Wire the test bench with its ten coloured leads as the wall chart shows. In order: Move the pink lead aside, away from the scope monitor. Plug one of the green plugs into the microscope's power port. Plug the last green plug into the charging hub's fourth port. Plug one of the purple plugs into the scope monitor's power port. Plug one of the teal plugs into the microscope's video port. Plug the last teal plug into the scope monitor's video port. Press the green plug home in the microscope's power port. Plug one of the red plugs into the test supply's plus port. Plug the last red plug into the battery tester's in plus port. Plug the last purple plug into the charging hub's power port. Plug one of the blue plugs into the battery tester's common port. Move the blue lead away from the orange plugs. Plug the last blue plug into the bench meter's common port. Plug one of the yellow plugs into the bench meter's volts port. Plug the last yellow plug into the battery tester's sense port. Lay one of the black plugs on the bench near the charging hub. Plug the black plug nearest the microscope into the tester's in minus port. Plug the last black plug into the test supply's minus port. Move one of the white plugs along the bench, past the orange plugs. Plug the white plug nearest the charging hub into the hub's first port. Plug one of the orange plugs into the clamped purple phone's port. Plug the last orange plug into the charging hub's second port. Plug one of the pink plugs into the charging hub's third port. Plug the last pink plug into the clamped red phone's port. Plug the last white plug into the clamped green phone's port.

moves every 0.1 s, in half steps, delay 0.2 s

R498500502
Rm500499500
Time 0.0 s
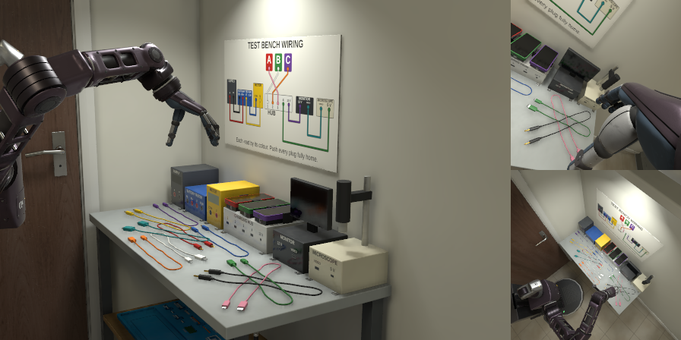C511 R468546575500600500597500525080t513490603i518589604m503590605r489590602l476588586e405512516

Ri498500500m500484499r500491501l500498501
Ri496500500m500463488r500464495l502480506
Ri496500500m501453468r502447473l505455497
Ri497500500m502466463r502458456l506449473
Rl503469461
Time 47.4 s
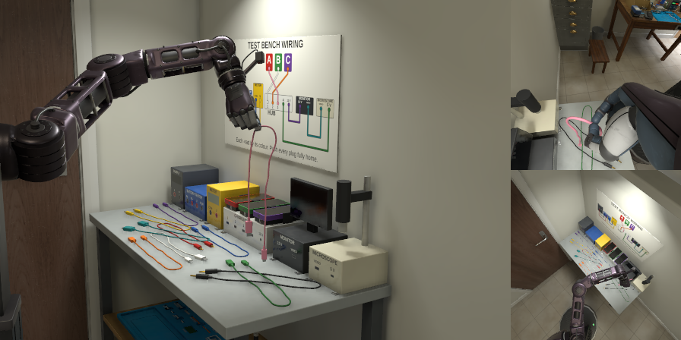C511 R505541587543586526499529404000t515532590i516544592m505537554r492536549l482535544e420510585

R427504476t501505498i501495497e423480501
R427506476498498498500t501506497i501494496e430494504
R431508475i501493496m500500499r500500499l500500499e432498503
R433508477498498500500t501507496e435502501
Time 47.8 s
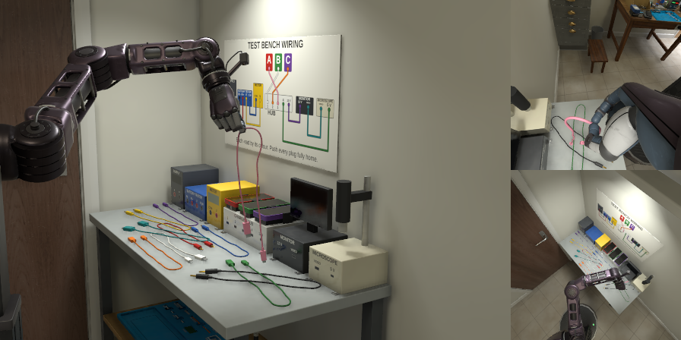C511 R494542583543586527501529404000t515532590i516544592m505537554r492536549l482535544e409506585

R433508475t501508496i502492495e435502497
R433510475498498500500t501509495i502491494m500501499r500501499e437516500
R441516477e446532507
R450526482e457544511
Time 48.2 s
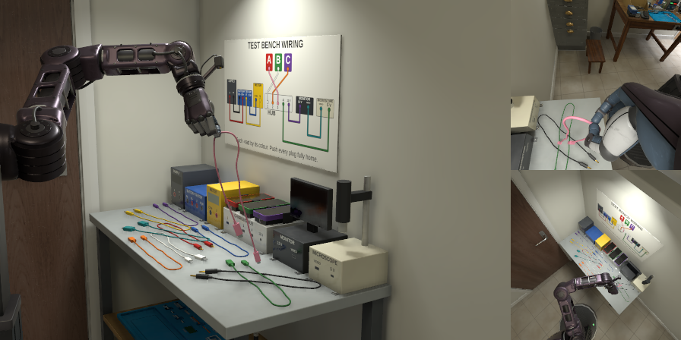C511 R481544578543586526502528404000t515532590i516544592m505537554r492536548l482535543e394506585

R467530487e474546515
R482530489t501508496i502492495e489546516
R494530491t501505498i501495497e501546516
R500532490t501504498e509548517
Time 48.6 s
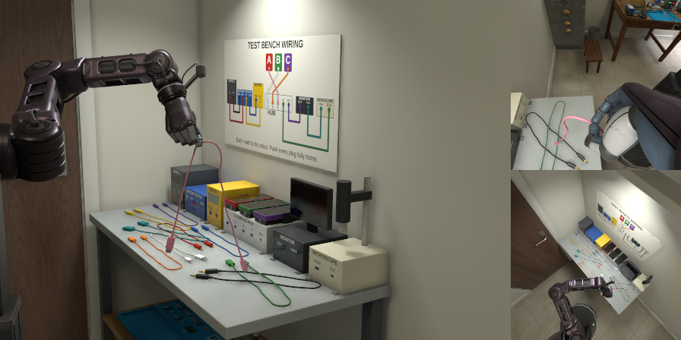C511 R472549575543586526503528404000t515532590i516544592m505538553r492536547l482535543e384514586

R504540487498500502500m500499501r500499501l500500501e513552518
R506548485e513552516
R507556483498500502500e512544512
R510558478499500504500m500500501e513522508
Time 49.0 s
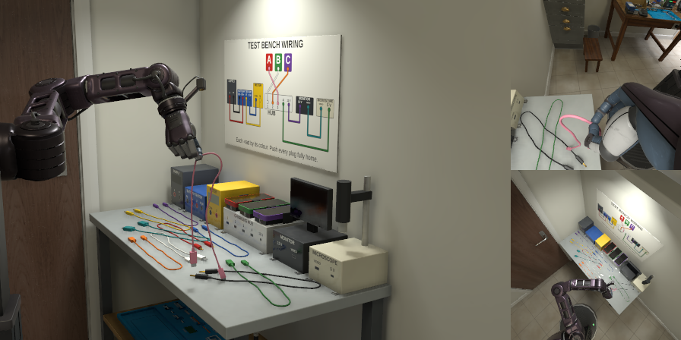C511 R473557573543587525503527404000t515532590i516544592m505538553r492536548l482535543e385524590

R514556473499502504500e521512507
R517554469499502504500e532514507
R520550462497502507500t501506498i501494497e538514508
R521546458499504506500t501504498i501495497e544512507
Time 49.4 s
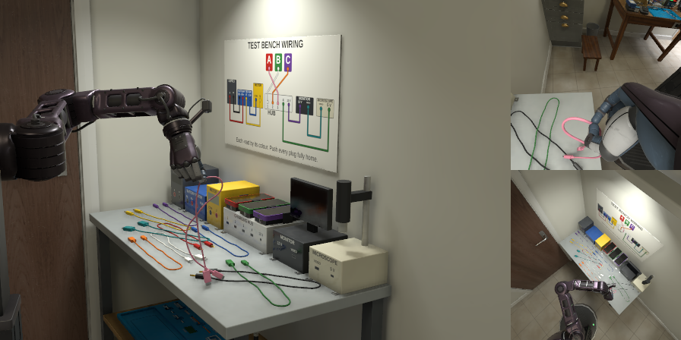C511 R475569569541588524501526403000t515532590i516544592m505537554r492535548l482535544e389530592

R523544456499504504500e547508504
R525542455499504504500e551510504
R525540457499504504500t501505498
R523542458499504504500
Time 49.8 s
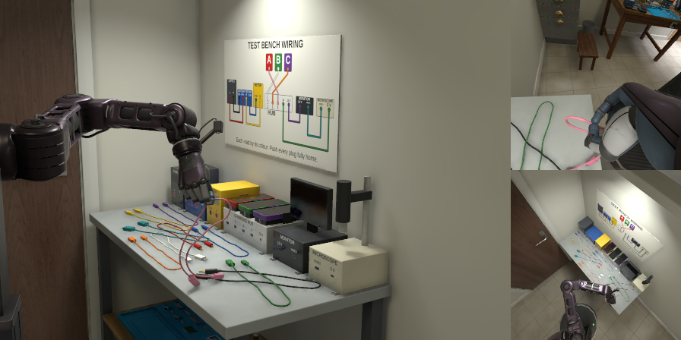C511 R480579560537590522498525403000t515532590i516544592m505537554r492535548l482535544e397533593

R523544456499504506500
R523542456499504506500
R525542455499504504500
R525542457499504504500
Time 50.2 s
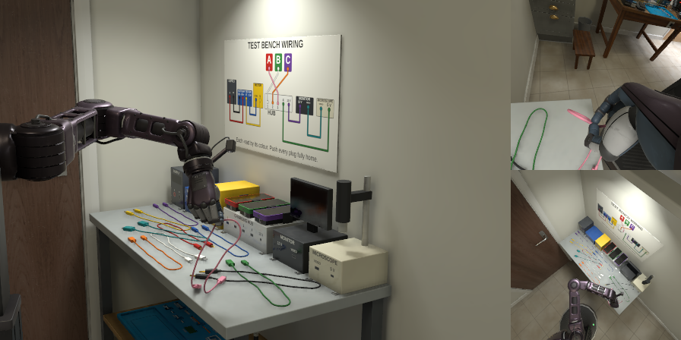C511 R486588552534592520494524403000t515532591i516544592m505537554r492535548l482535544e408536594

R525542457499504504500
R523544458499504506500
R523544458499506506500
R524544460499506504500t501506497i501494496m500500499
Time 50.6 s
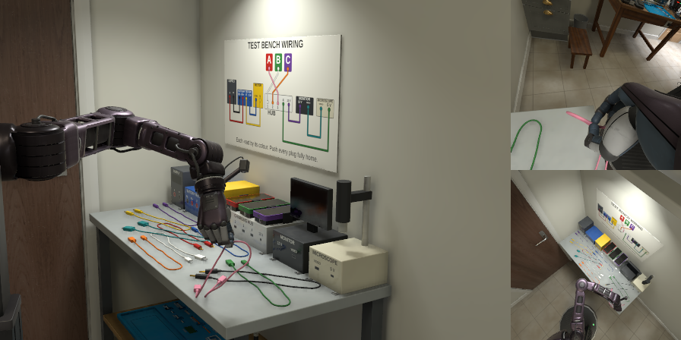C511 R492597543531593518491522403000t515532591i516544592m505537554r492535548l482535544e420540592

R524544460499506504500t501505498i501495497r500501499
R524542460499506504500e555516477
R525544457499506506500t501506497i501494496e555518475
R526544459499504506500i501493496l500500499
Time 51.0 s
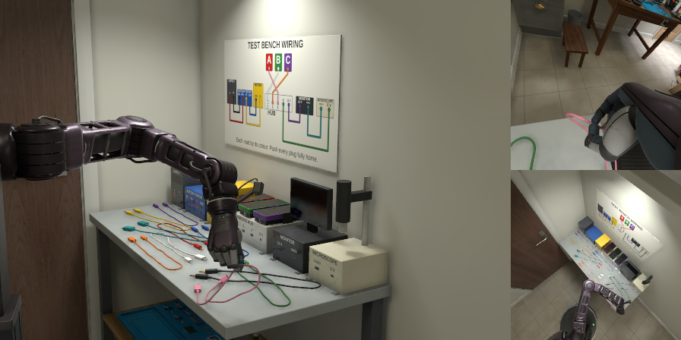C511 R497607534528595516485521403000t515532591i516544592m505537554r492536548l482535544e431545589

R526544459499504506500t501507496
R524542460499506504500t501508496i502492495
R522542460499506504500t501509495i502491494
R520542462501504504500m500501499
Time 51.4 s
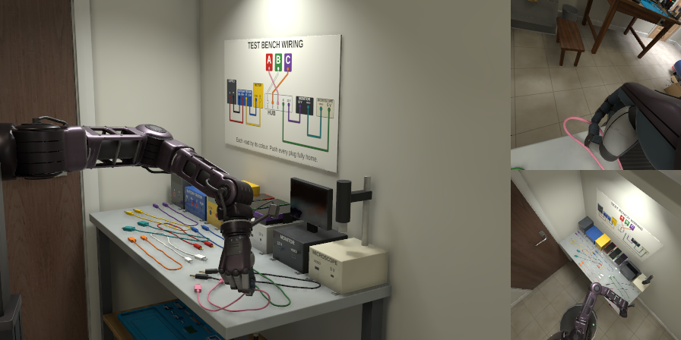C511 R503617526524596514481519404000t515532590i516544592m505537553r492536547l481535543e442550583

R517538469500502502500
R512532476
R504516487
R499504496t501506497i501494496r500500499
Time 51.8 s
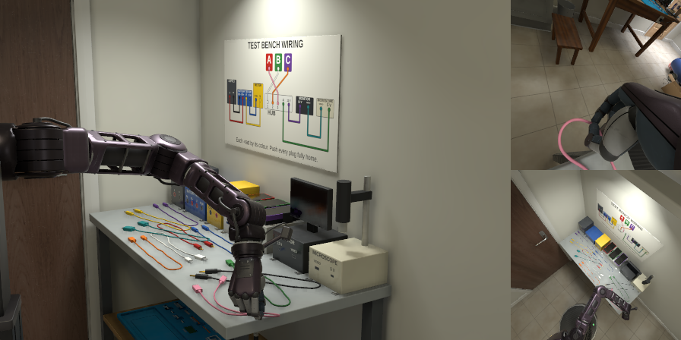C511 R507625519522597514478518404000t515532590i516544592m505538553r492536547l481535543e451555576

Rt501504498i501496497
Rm500499501r500500501l501500501
Rm500499502r500499501
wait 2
R498498502r500500501
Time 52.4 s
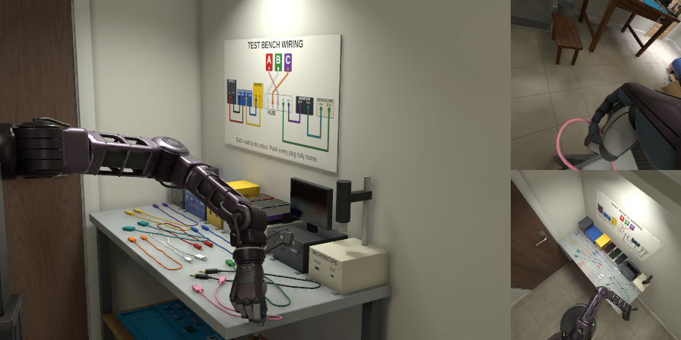C511 R507627518522597514478519404000t515532590i516544592m505537554r492536548l482535544e452556575

Rt500504498
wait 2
R502504489
R507506479
R509508472500502500500
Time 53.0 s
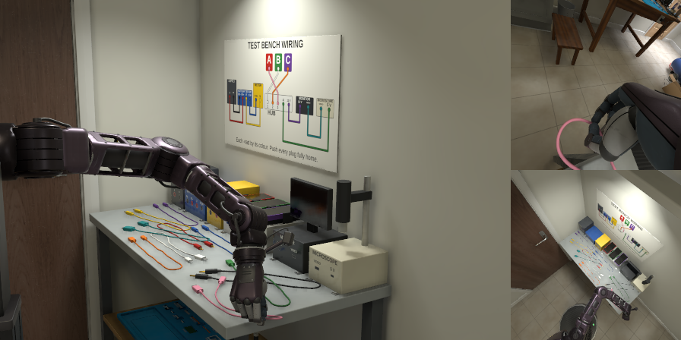C511 R507627518522597514478519404000t515532590i516544592m505537554r492536549l482535544e452556575

R508508472
R506508475
R505506479
R502504486
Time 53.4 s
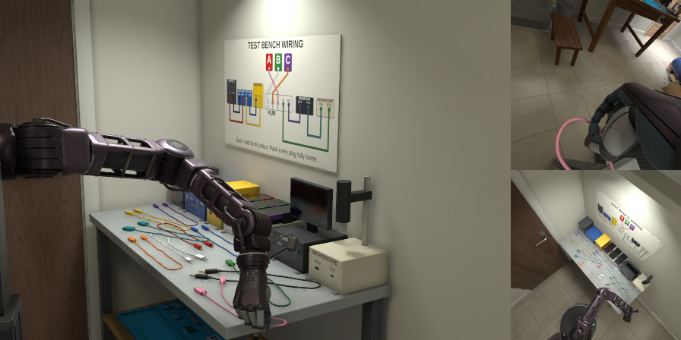C511 R509628513522597513477518404000t515532590i516544592m505537554r492536549l482535544e456557572

hold
hold
R498498500
hold
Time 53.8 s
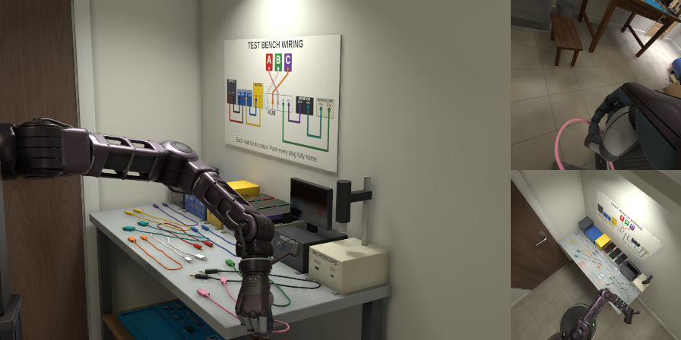C511 R510630510522597513477519404000t515532590i516544592m505537554r492536549l482535544e458557569

hold
R501502494
R504504487
R506504485498498500500
R506504485
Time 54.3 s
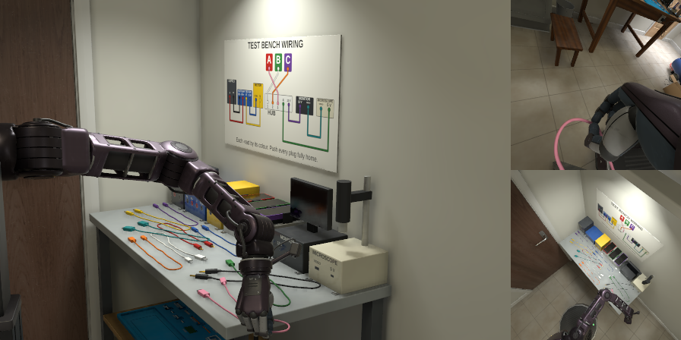C511 R511630510522597513477518404000t515532590i516544592m505537554r492536549l482535544e458558569

R502502489
hold
hold
hold
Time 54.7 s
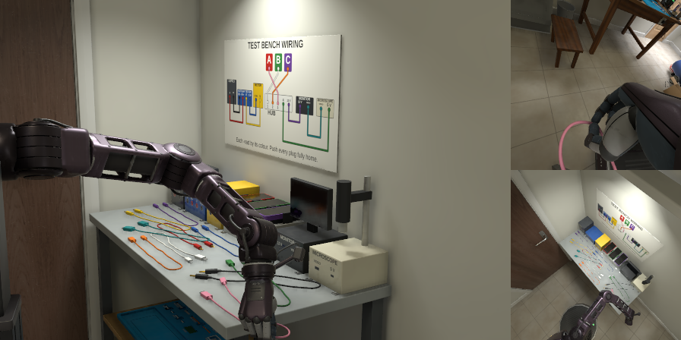C511 R512631507522597513478518404000t515532590i516544592m505537554r492536549l482535544e460558567

R498500500502500500500t500503499i500497498m500500501l500500501
Rt500496500i499505500m500499504r500500502l501499502
Rt499489501i498513500m500500504r500497504l501499505
R496498501t499486501i498516500m500500504r500499503l500499503
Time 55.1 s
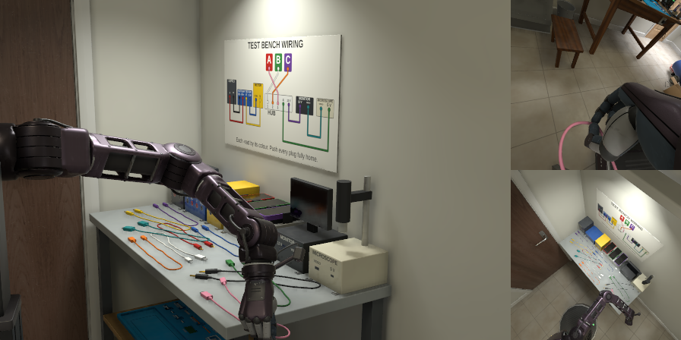C511 R512631507522597513478518404000t515532590i516544592m505537555r492536549l482535544e460558567

R496498501500502500500m500500502
Rm500500504r500500502l500500501
hold
R498498500l500500501
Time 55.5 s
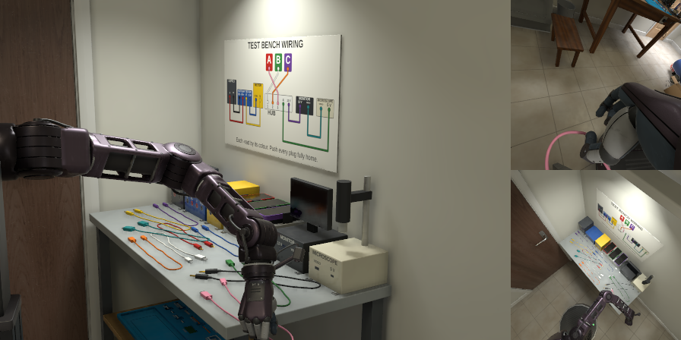C511 R512631507522597513478518404016t514519591i514559592m505537559r492534552l482533548e460558567

R498486502500496500500r500500502l500500501
R499474504498492498500e494486511
R499462506498490498500e492482513
R500450510498488498500e490482516
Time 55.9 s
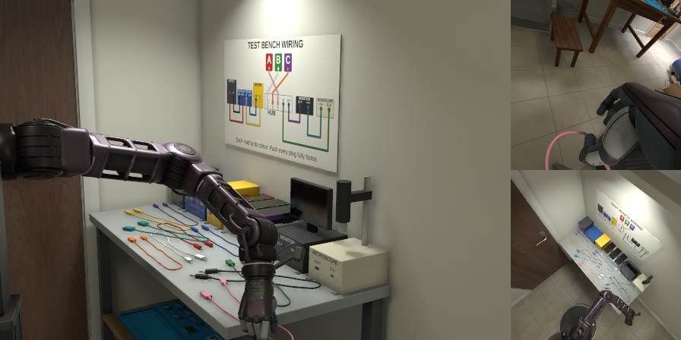C511 R512631507522597513477518404018t513518591i514561592m505537562r492534554l482533549e460558567

R499436516496484499500t500500499e480480526
R498428525496480499500
R494430539494472499500
R493440552494468499500
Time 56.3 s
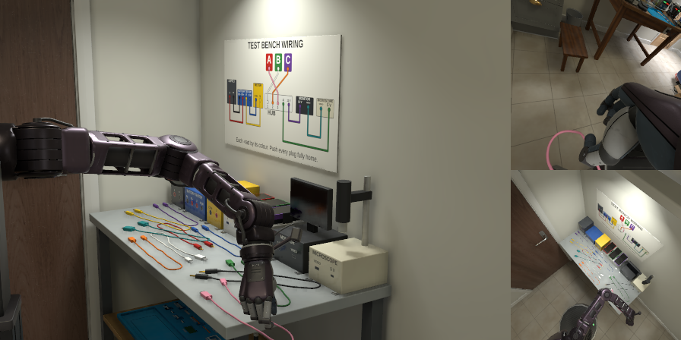C511 R512620509522597513487516402019t513518591i514561592m505537562r492534556l482533550e457554571

R491454564492464499500
R488466571492464499500
R486474573492464499500
R488474571492464499500
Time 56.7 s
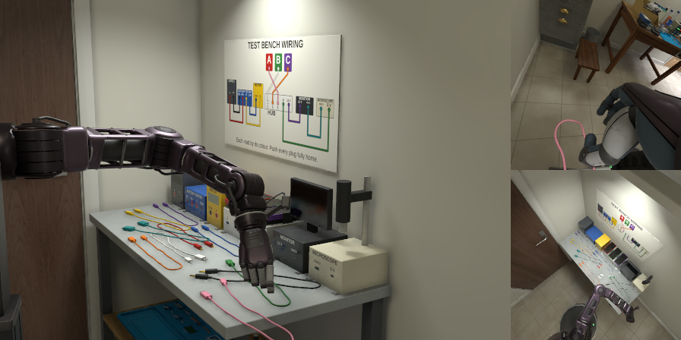C511 R511608519519597513509512401018t513518590i514561592m505537562r492534556l482533550e448550579

R488474571492464499500
R486474573492462499500
R486476573492464499500e447484523
R486476573491464497500e445486521
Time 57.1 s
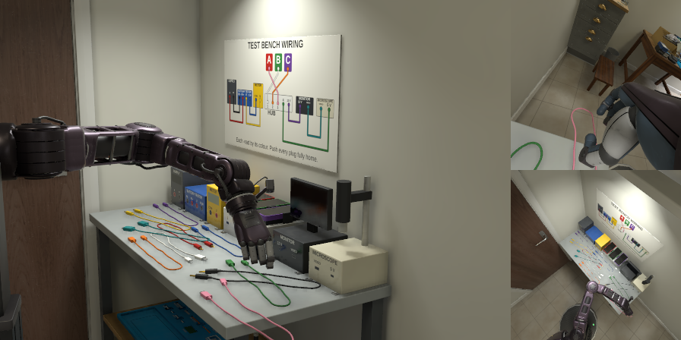C511 R509603533517598512531506405018t513518590i514561592m505537562r492534556l482533550e435548587

R488474573491464497500
R489474567493466497500
R491484542496478499500
hold
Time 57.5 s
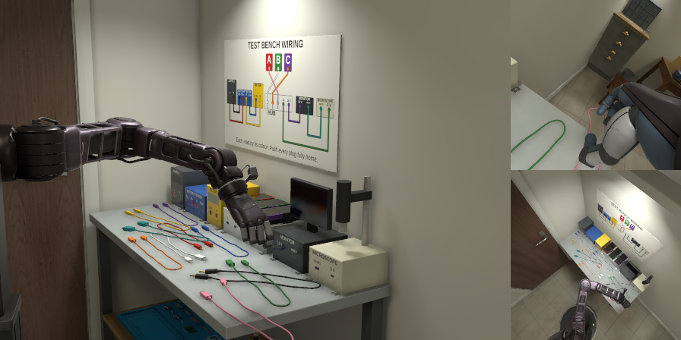C511 R506597550515598510557499418018t513518590i514561592m505537562r492534556l482533550e423546591

hold
hold
hold
B500499500
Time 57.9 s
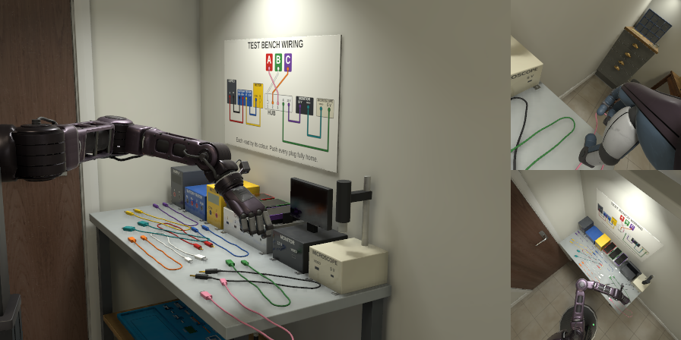C511 R505595555515599509565497424018t513518590i514561592m505537562r492534556l482533550e419545592

B502491500
B506479501
B509470501
B509469500
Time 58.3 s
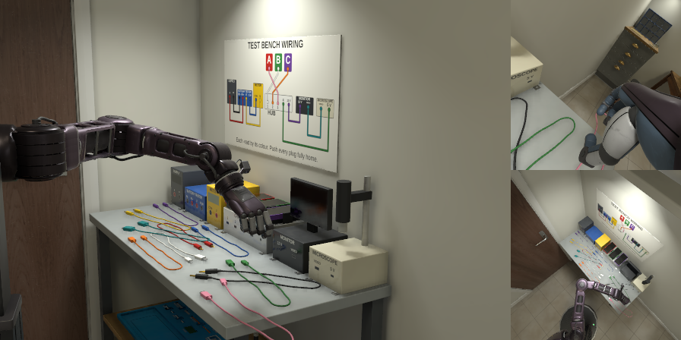C511 R505595555515598509565497424018t513518590i514561592m505537562r492534556l482533550e421545593

B506478500
hold
hold
hold
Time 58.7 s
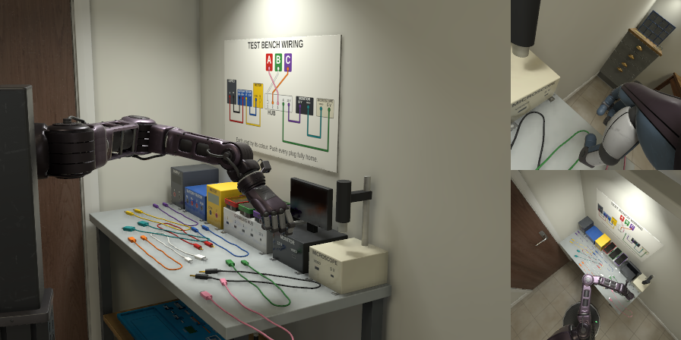C511 R517597563514599509565498424018t513518590i514561592m505537562r492534556l482533550e431545599

hold
hold
hold
hold
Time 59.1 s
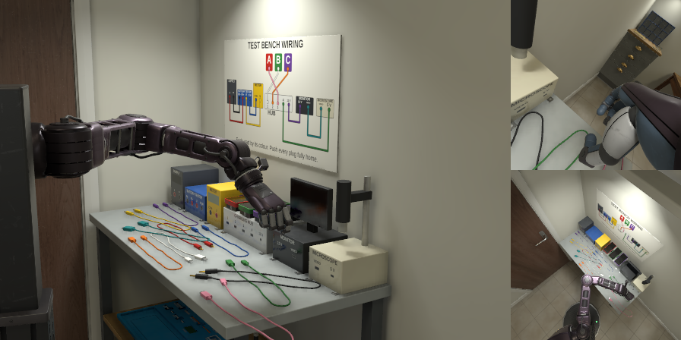C511 R515595562515598509565497424018t513518590i514561592m505537562r492534556l482533550e431545599

hold
hold
hold
R492502513500486500500t499492501i499509501
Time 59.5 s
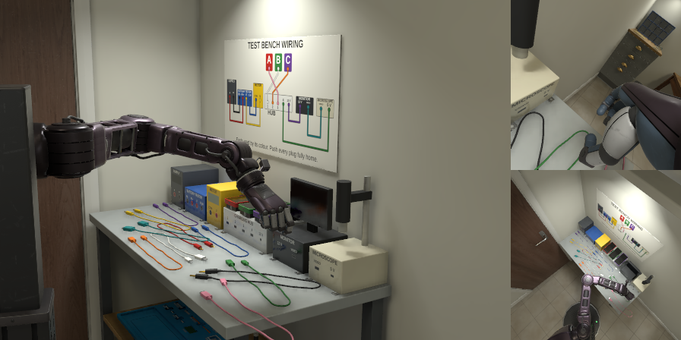C511 R516595562515599509565497424018t513518590i514561592m505537562r492534556l482533550e431545599

R482504527498470502500t500486508i499517511
R477504534498462502500t500484512i499518513
R479506534498462502500t501486511
R480506536498462500500t500493506
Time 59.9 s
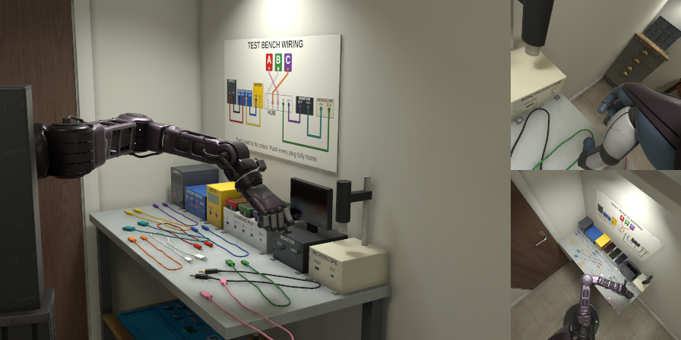C511 R515596565513599510572498431030t513511593i513570596m505537562r492534556l482533550e428544600

R480506536498462500500
R480506536500464502500t499499501
R480506536500462502500
R479506534498462502500
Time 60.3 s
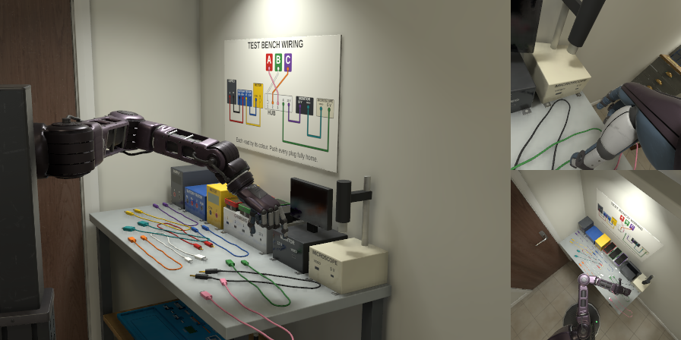C511 R510598573509599511588497453048t513498604i512581605m505537562r492534556l482533550e423543601

R479506534498462500500
R480506536498462500500
R480506536498462502500
R480506536498462502500
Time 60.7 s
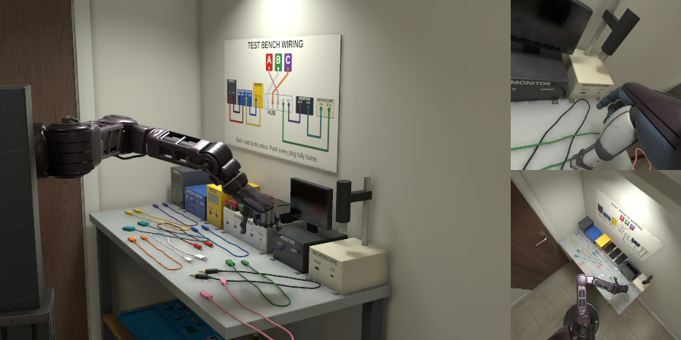C511 R506599580504599512598498479050t512497605i512581605m505537562r492534556l482533550e419546601

R480506536498464500500
R479506534498464500500
R477506534498462500500
R480508536498462500500
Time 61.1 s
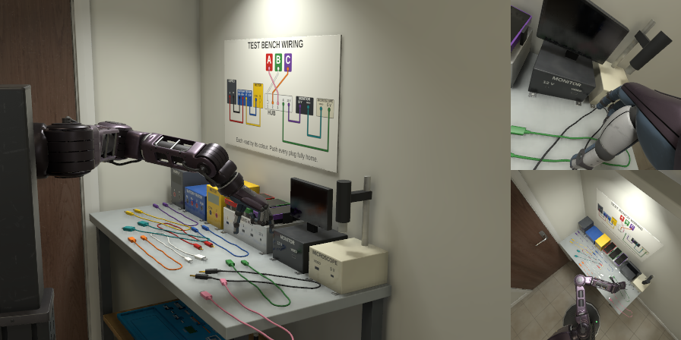C511 R502601588501599511600499506050t512497605i512581605m505537562r492534556l482533550e416550601

R482516536498464500500e500512498
R492542534498470500500
R503570532500476500500
R512586522
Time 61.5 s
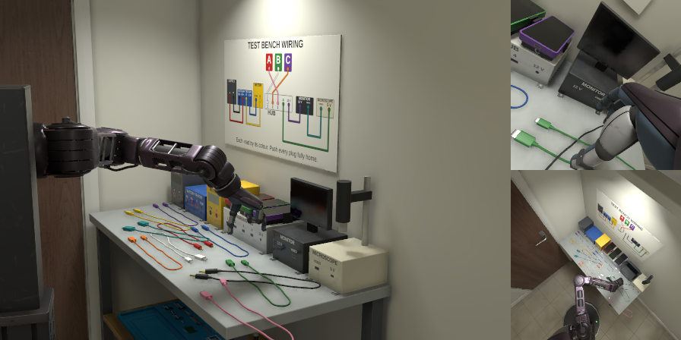C511 R498603596498600508595499532050t512497605i512581605m505537562r492534556l482533550e414553600

R514582514
R511550504500500500500
R504516499
hold
